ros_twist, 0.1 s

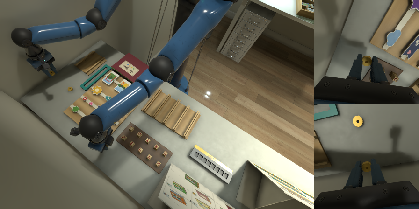R 663 -293 69, 0 0 -100, 100 10 0, 24. L 715 198 70, 0 0 -100, -91 -41 0, 24. Base. Camera 729 433 788, -39 -25 -89, -67 74 8

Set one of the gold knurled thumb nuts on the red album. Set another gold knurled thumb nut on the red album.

right_twist: {linear: {x: 0.002, y: 0.000, z: 0.073}, angular: {x: 0.00, y: 0.00, z: 0.00}}
right_gripper: {position: 0.000}
left_twist: {linear: {x: -0.006, y: -0.007, z: 0.074}, angular: {x: 0.00, y: 0.00, z: 0.00}}
left_gripper: {position: 0.000}
cmd_vel: {linear: {x: 0.000, y: 0.000}, angular: {z: 0.00}}
